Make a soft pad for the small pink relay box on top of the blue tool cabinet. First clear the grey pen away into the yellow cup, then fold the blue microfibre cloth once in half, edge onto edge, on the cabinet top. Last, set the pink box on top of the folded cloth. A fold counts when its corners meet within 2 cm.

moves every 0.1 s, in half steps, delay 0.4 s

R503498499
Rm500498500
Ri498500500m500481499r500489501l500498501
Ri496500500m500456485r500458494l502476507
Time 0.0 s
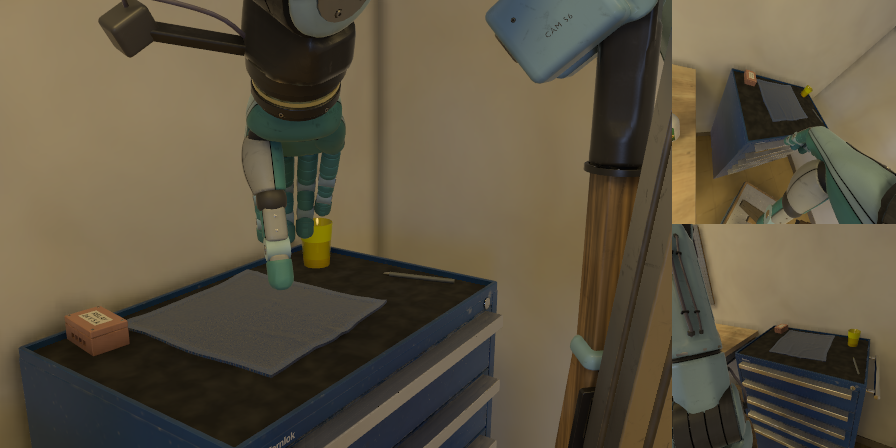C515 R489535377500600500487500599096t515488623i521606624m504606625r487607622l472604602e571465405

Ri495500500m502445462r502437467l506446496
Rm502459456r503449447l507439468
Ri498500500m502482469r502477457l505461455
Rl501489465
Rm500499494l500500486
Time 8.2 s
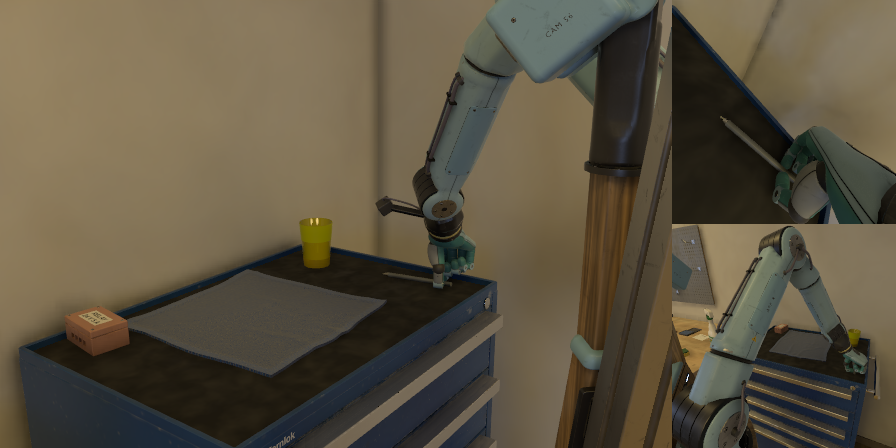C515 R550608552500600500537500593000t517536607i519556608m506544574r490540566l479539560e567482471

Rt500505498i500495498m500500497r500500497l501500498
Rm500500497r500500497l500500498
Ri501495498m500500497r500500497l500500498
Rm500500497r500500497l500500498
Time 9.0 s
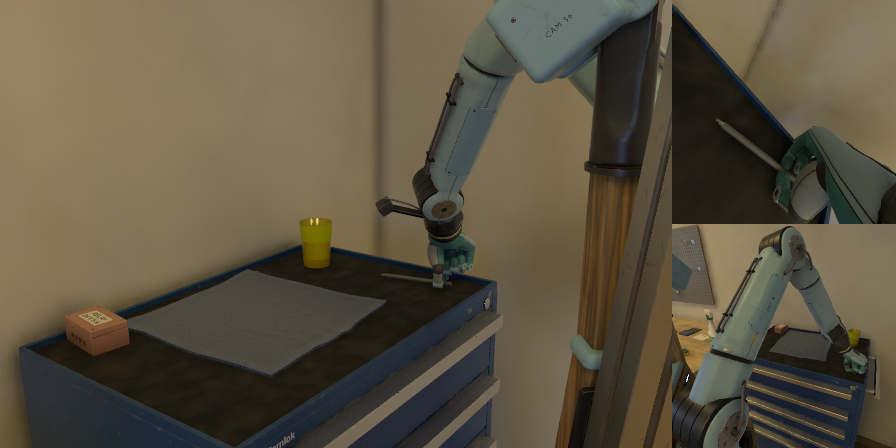C515 R550608552500600500537500593000t518536605i519554607m506544568r490540560l479540554e567482471

R503450510505488482500
R503440516507480475500
R499430521508476469500r499501499l500501499
R489426528508474467500
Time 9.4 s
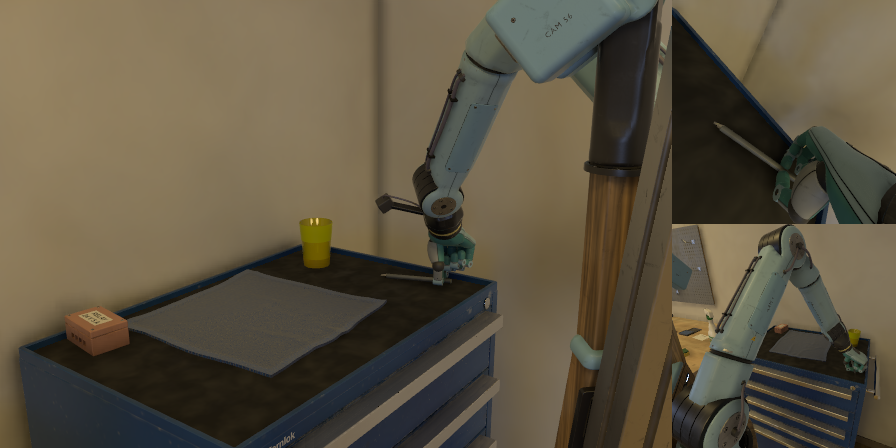C515 R550606552501600500537500593000t518537606i519554608m506544565r490541558l479541552e568481470

R481426533509474465500
R471428538509474465500
R465432540510474463500
R459436540510472463500
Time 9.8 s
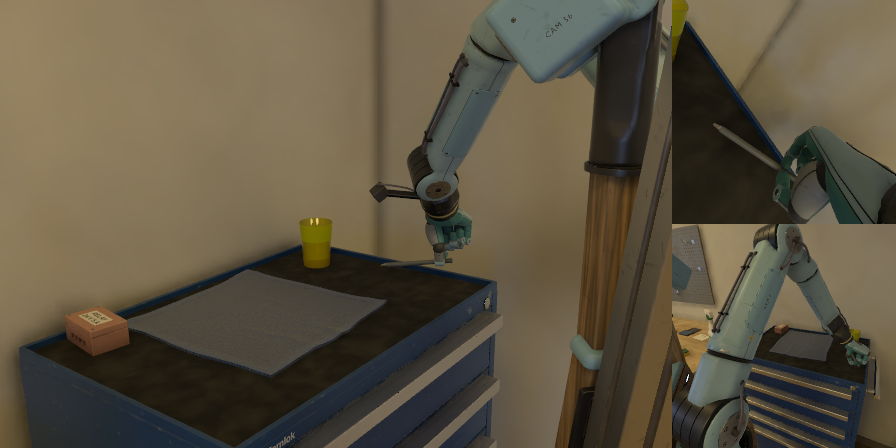C515 R550598555511599503529494596000t518537606i519554608m506545563r490541557l478541551e570478467

R455438541510472463500
R453440540509472465500
R450442541509474465500
R446444540509472465500
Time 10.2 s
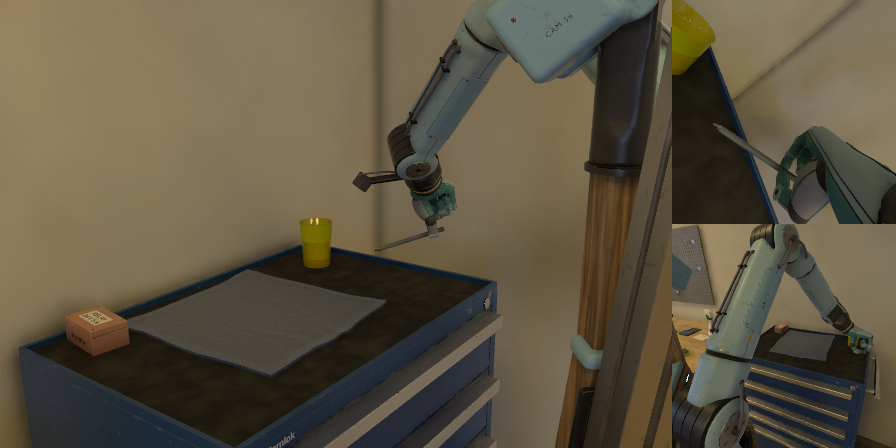C515 R547584562533594512509484598000t518537606i519554608m506545563r490542556l478542551e569478466

R443446536510472463500
R442448536510472463500
R440448535509472465500
R438450534509472465500
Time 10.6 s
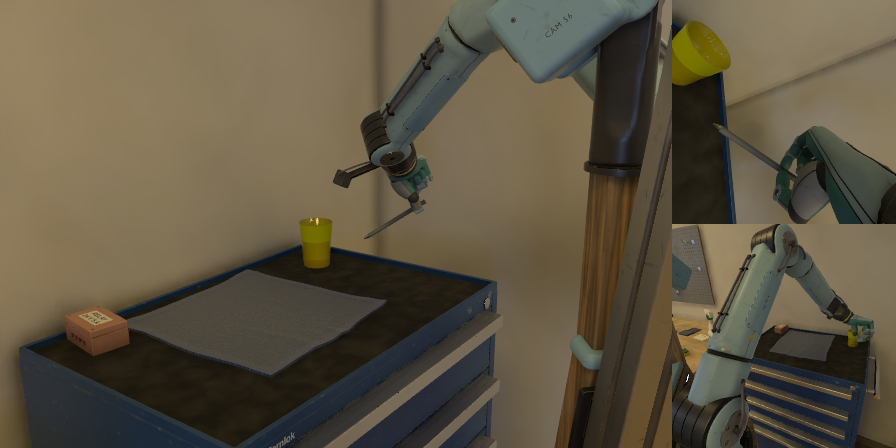C515 R539573570550584524488479597000t518537606i519554608m506545563r490542556l478542551e565481466

R435450531511472466500
R433456530512472464500
R431460529512472464500
R431468529510472463500
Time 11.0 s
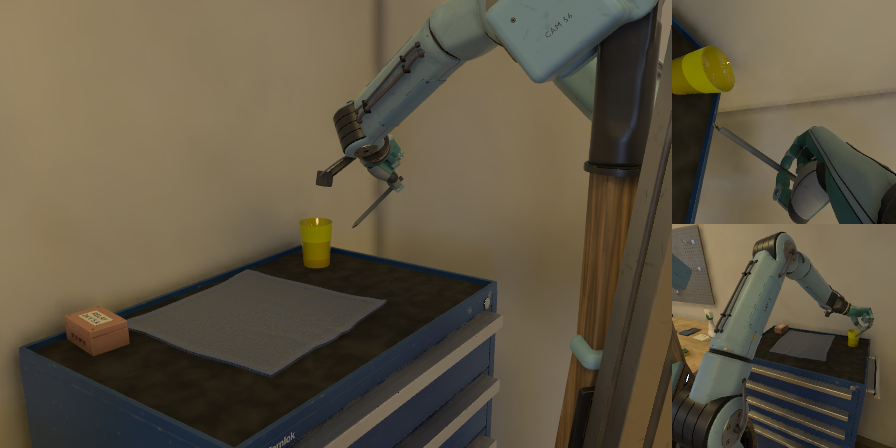C515 R529564577562569537468480592000t518537606i519554608m506545563r490542556l478542551e560485467

R427474528509472465500
R428484526509474465500
R429492522508474467500
R439498520509478471500t500504498i501494496r500501500
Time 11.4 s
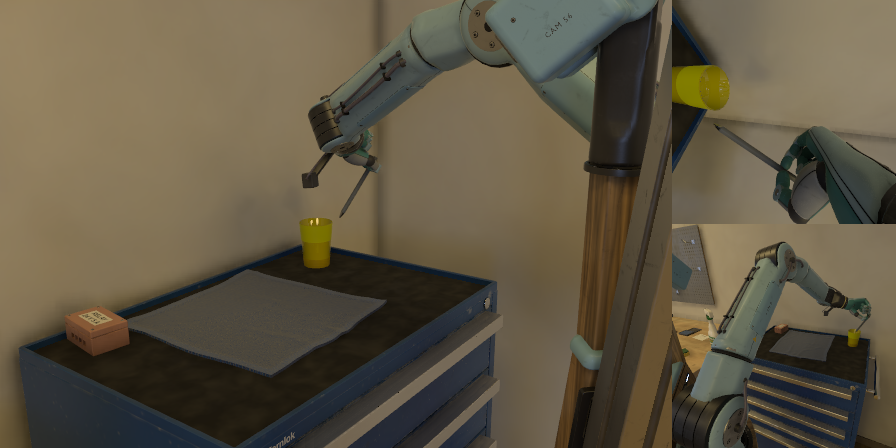C515 R517555584568552552449484584000t518537606i519554608m506545563r490542556l478542551e555491468

R449502515507480475500
R462504511505484481500
R473502505503488486500e493518508
R487500501e500508506
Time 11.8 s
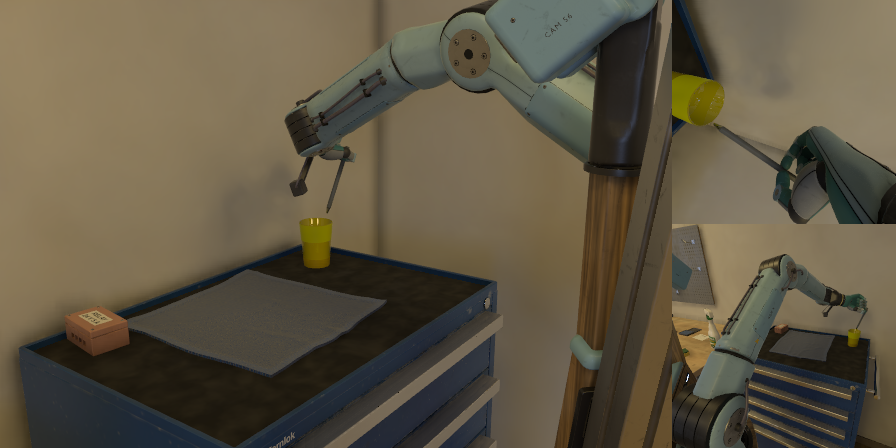C515 R504552589568535565433493574000t518537606i519554608m506545563r490542556l478542551e549498470

hold
hold
hold
hold
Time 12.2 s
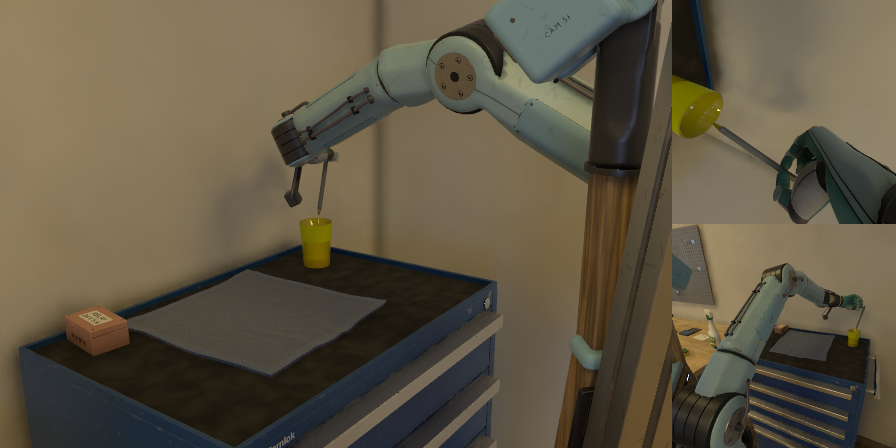C515 R496552592565524572426500567000t517536606i519554608m506545563r490543556l478542551e546504472

hold
R503496499
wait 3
R501512496
R500528496
R498550495
R498564495
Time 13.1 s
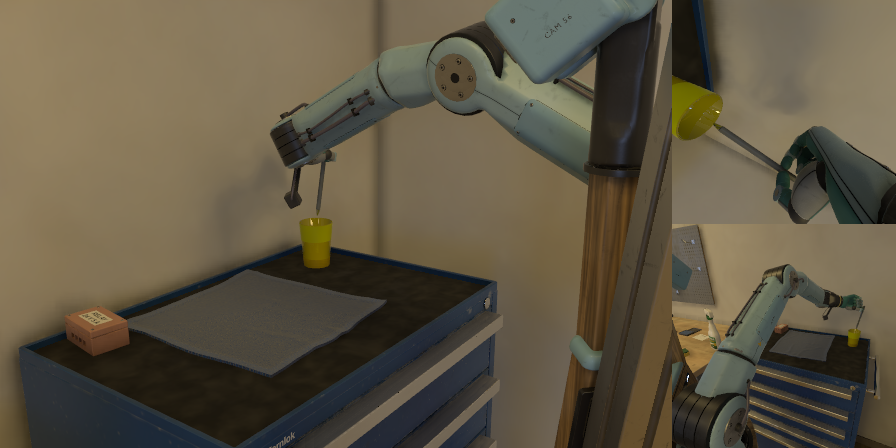C515 R496552592564523573425500566000t517536606i519554608m506545563r490543556l478542551e546504472

R498574493502500501500
R497578492
R497570492
R497562492
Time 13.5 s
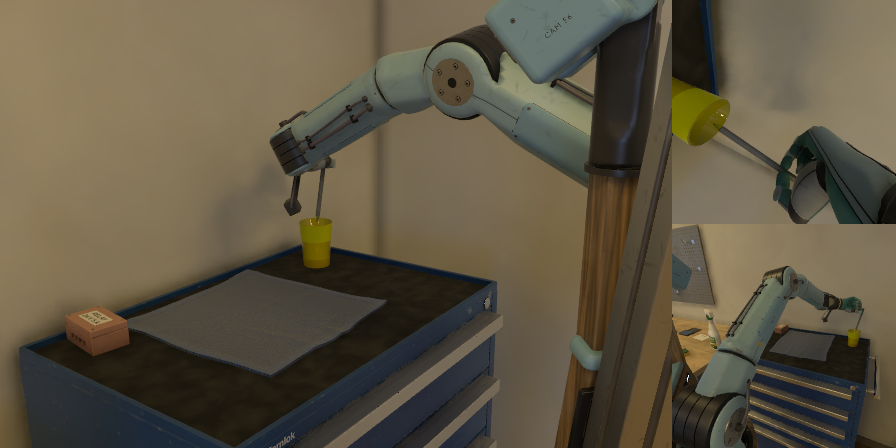C515 R495557592564523573425500566000t517536606i519554608m506545563r490543556l478542551e545506472

R500546496
R500532496
R501516498
hold
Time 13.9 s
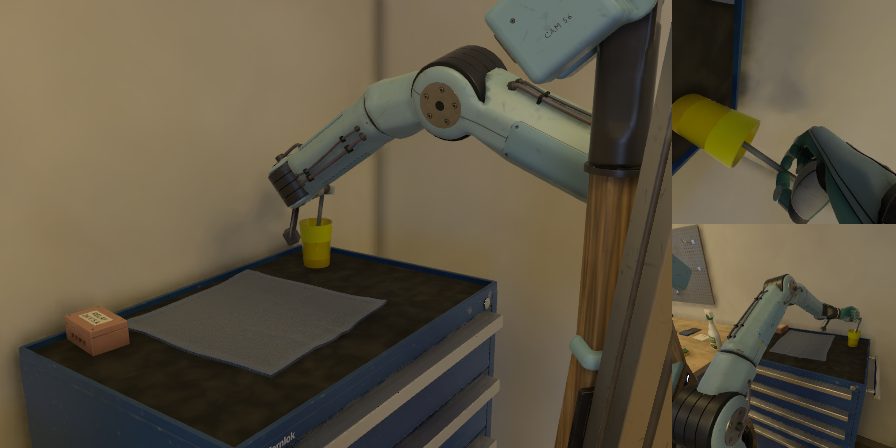C515 R494570591564523573425500566000t517536606i519554608m506545563r490543556l478542551e541513473

hold
hold
Rt501503499i501495497
Rt500501500i500498499
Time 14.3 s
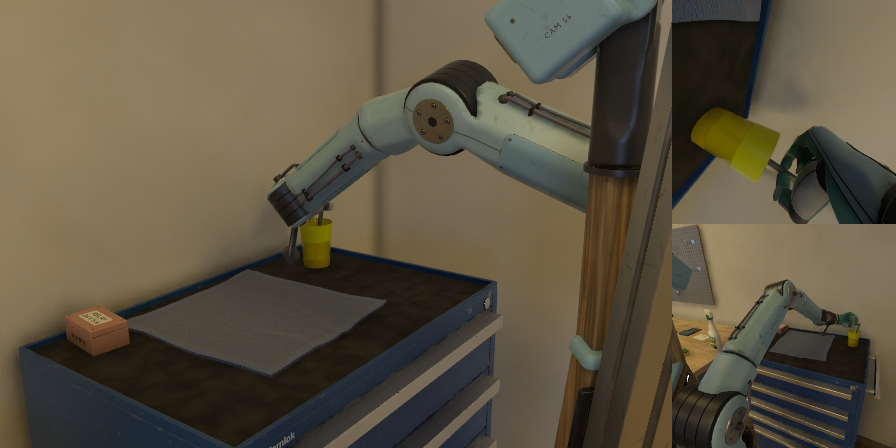C515 R494577591564522573425500566000t517536606i519554608m506545563r490543556l478542551e539517473

R503498497t500499500i500501500
hold
Ri500501500
R501496498t500499500i500501500
Rt500497500i499503500
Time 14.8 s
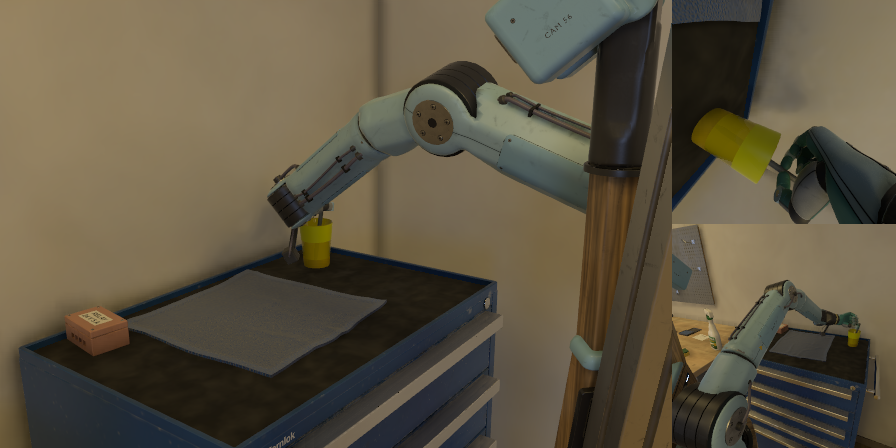C515 R494577591564522573425500566000t516536606i519554608m506545563r490543556l478542551e539517473

Rt500493500i499508500m500499503r500499502l500499502
Rt500491501i498511500m500499506r500499504l500499503
Rt500489501i499512500r500497505l500498503
Rt499490502i498512500m500500506r500499506l501498505
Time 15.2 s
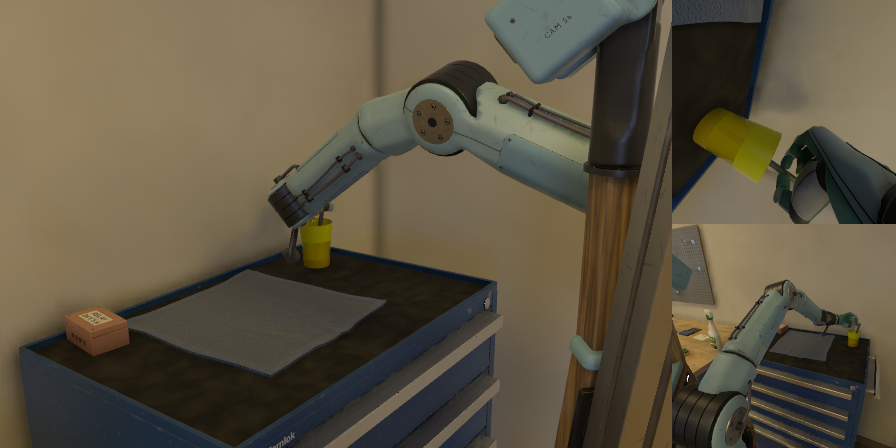C515 R494577591564523573425500566001t516535606i519556608m506545563r490543556l478542551e539517473

Rt499492501m500500506l501499503
Rt500497500r500501503l500500503
Rt501499499m500500503r500500502l500500502
Rr500500502
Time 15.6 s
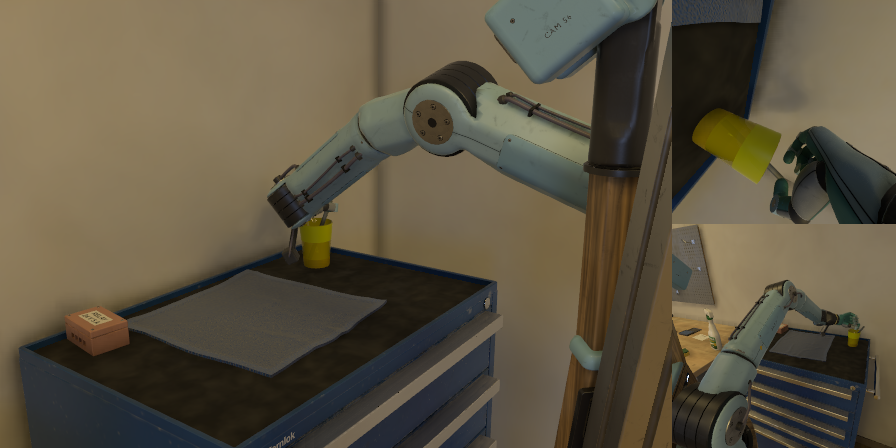C515 R494577591564523573425500566015t516525607i517567608m506544568r490541560l478541553e539517473

Rl501500501
Rl501500501
R503496499
R501494496
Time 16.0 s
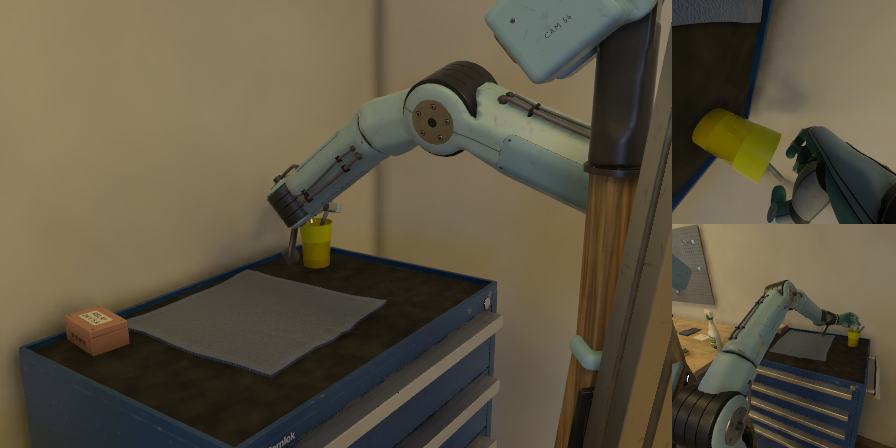C515 R494577591564523573425500566026t516518607i516575608m506544574r490540565l478540558e539517473

R497490492
R489486483
R481478476
R475470469497500503500
R475462469488500510500
R479456471478500517500
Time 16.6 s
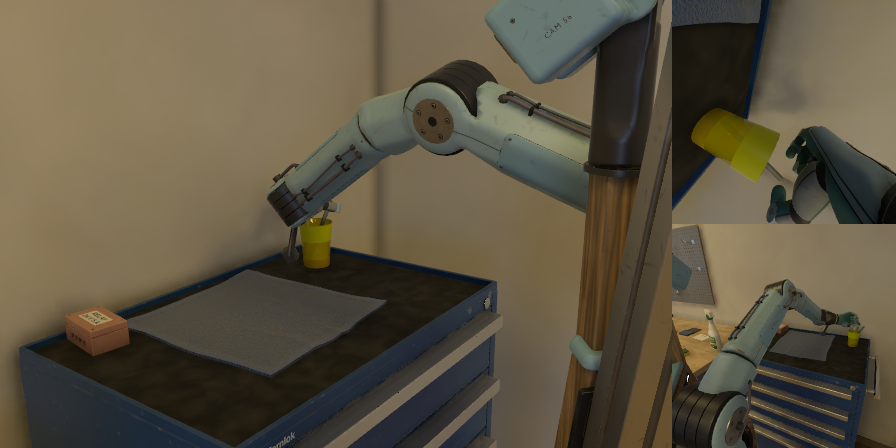C515 R493577590564523573425500566026t517518607i516575608m506544574r490541566l479539559e539517473

R482452474474500522500
R482450474471500525500
R483454477474500524500
R484456479475500521500
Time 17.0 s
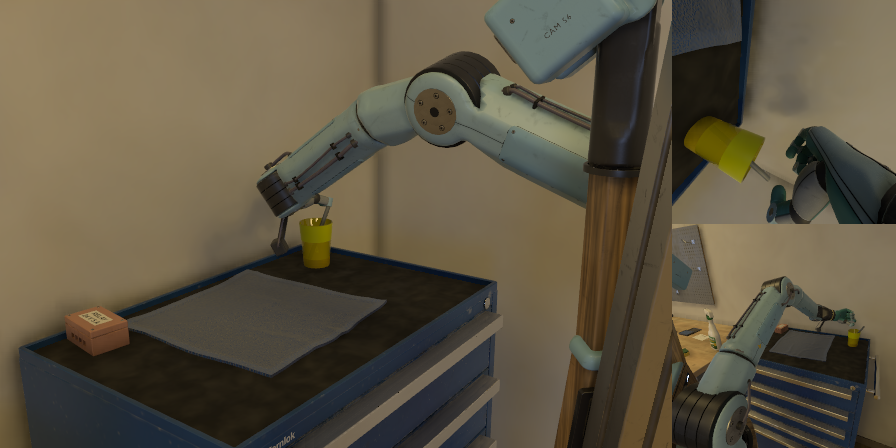C515 R489572585563528572425500566026t517518607i516575608m506544574r490541566l479539559e539514471

R489466485481500516500
R492474488484500513500
R497484492
hold
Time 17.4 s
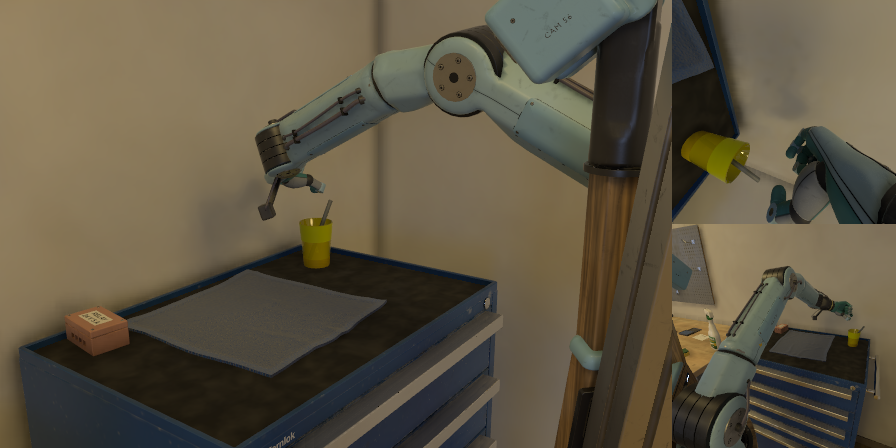C515 R486565581558547566425500566026t517518607i516575608m506544574r490541566l479539559e545505472

R501496496
hold
hold
Rt500500501i500501502m500500501
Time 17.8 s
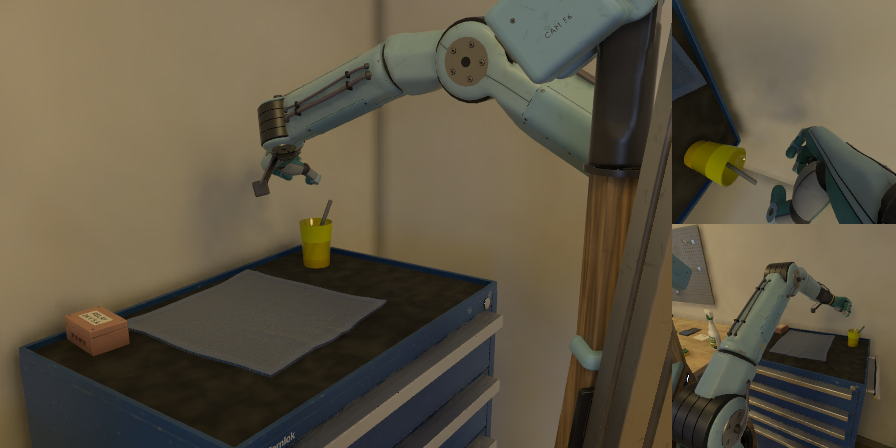C515 R484562579554557562425500566026t517518607i516575608m506544574r490541566l479539559e549502473

Rt501496508i500508510m499501512
Rt503486515i503519516m498510532
Rt498476515i503525513m499539546
Rt499475508i505518506m501559537
Rt498485502i506507501m502544517
Rt499494499i505504499m502525501
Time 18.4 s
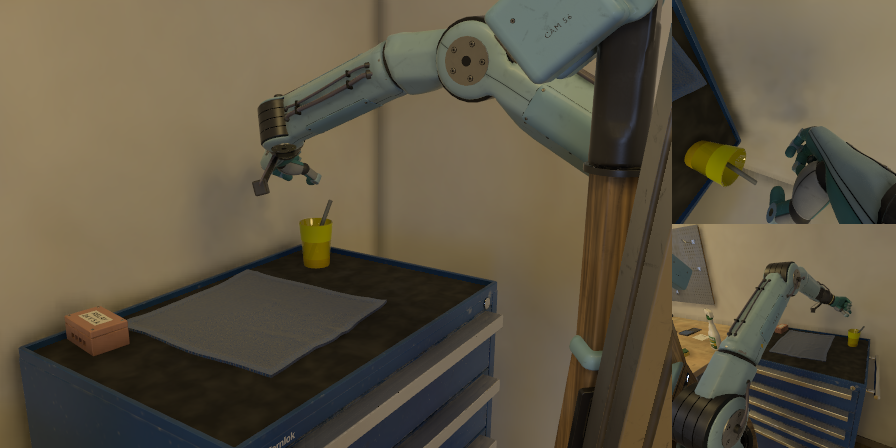C515 R484562579554557562425500566031t517516612i516581615m506543582r490541566l479539559e549501473

Rt499498499m500511499
Rm500507500
Rt499505501i500496501m500497500
R501500485499502504500t499509501i500491501m500491500
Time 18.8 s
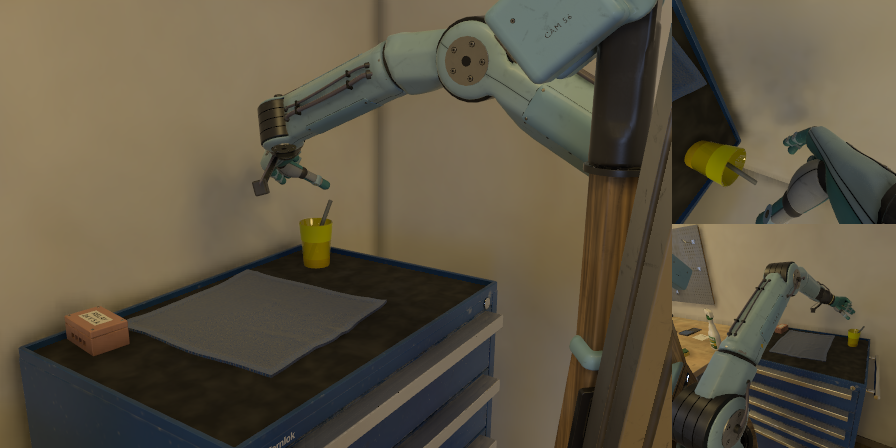C515 R484562579554557562425500566096t516489624i522603625m506598626r490541566l479539559e549501473

R499504468497504507500t500512501i500489501m500488500
R498510444493508512500t500511500i500489500m500489500
R497512424491512518500t500511500i500490500m500489500e507466471
R497518407488514521500t500511500i500490500m500489500
